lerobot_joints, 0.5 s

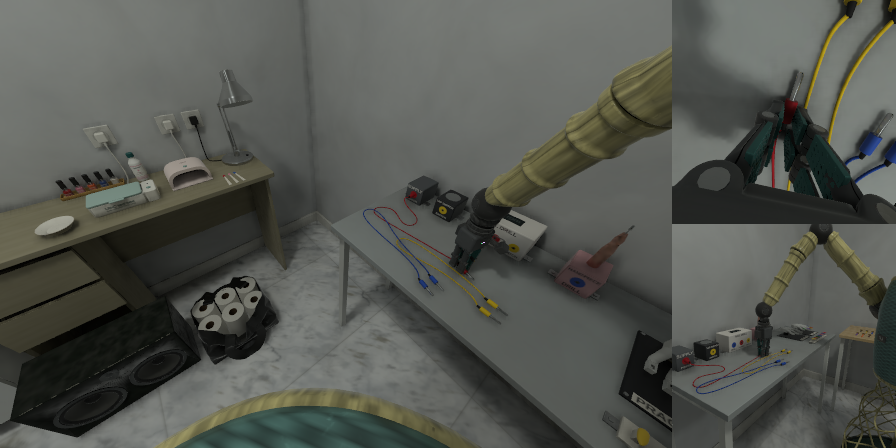R joints 137 5 8 107 -16 -31 152, 721 -188 22, 0 0 -100, -70 71 0, 13. Torso joints 547. Base. Camera 131 27 604, 72 24 -65, 32 -95 0
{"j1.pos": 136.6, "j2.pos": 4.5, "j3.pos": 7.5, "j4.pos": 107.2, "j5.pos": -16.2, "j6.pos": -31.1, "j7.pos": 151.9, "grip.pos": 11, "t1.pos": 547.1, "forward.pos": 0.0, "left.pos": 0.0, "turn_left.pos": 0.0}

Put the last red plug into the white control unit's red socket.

{"j1.pos": 141.5, "j2.pos": 16.7, "j3.pos": 12.9, "j4.pos": 112.1, "j5.pos": -26.2, "j6.pos": -26.9, "j7.pos": 132.5, "grip.pos": 0, "t1.pos": 547.1, "forward.pos": -0.1, "left.pos": 0.0, "turn_left.pos": 0.0}
